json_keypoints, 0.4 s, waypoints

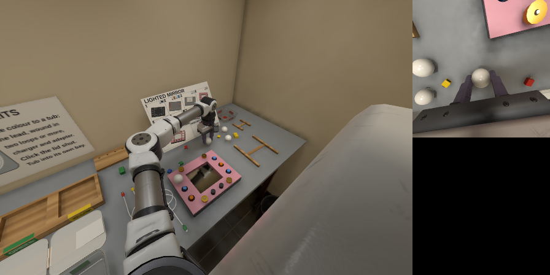R 709 -435 38, 1 0 -100, 0 100 0, 39. Base. Head -38 40. Camera 237 -52 575, 60 -47 -65, -62 -79 0
{"arm": {"points": [708.7, -434.4, 158.3, 709.5, -464.0, 38.3, 709.4, -405.2, 38.2]}, "base": [0.0, 0.0, 0.000], "head": [-0.665, 0.706]}

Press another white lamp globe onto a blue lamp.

{"arm": {"points": [678.8, -420.6, 206.5, 679.8, -446.1, 86.5, 679.6, -395.5, 86.4]}, "base": [-0.1, 0.0, 0.000]}
